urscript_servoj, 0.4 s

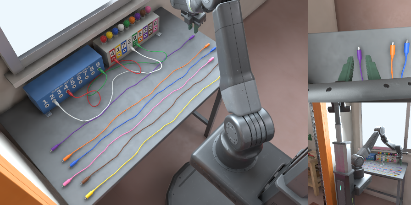R joints 26 55 68 -11 53 69, 578 -361 863, 0 -17 -99, -100 -3 0, 24. Torso joints 443. Base. Camera -32 518 1847, 38 -38 -84, -71 -71 0
servoj([0.4521, 0.9589, 1.1850, -0.1915, 0.9292, 1.2003])
rq_move(198)
set_torso([0.443])
set_base([0.000, 0.000, 0.0000])

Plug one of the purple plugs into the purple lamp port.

servoj([0.4477, 0.9722, 1.1949, -0.2001, 0.9022, 1.2225])
